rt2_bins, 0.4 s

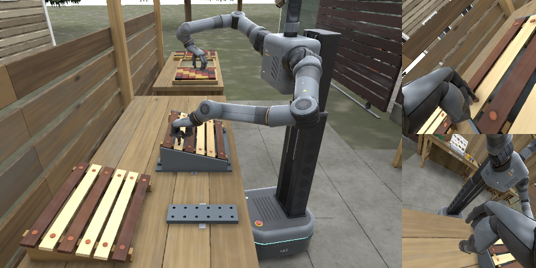R 418 -419 291, 0 1 -100, -77 64 0, 43, tips 17 17 124, 26 77 125, 6 76 125, -15 77 121. L 616 206 128, 23 -4 -97, -82 52 -22, 0, tips 24 -44 81, 23 -47 124, 6 -44 75, -13 -40 67. Base. Camera 689 1240 702, -15 -87 -47, -99 17 -1

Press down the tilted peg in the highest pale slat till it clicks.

0 128 128 128 128 128 128 142 128 128 128 128 128 128 128 128 128 128 128 128 129 128 123 128 128 128 255 128 128 128 128 128 128 128 128 128 128 128 128 128 128 128
